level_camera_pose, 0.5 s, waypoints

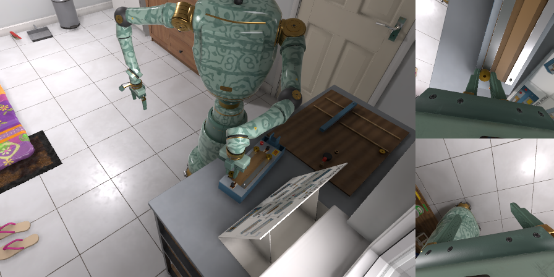R -372 1116 1312, 0 100 0, -64 0 76, 110. L 125 919 665, 0 100 1, 81 1 -59, 23. Base. Camera 1798, 2 73 68, 100 -3 0
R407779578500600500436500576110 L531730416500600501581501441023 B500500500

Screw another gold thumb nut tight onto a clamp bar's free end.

L532730416499600501530501405038
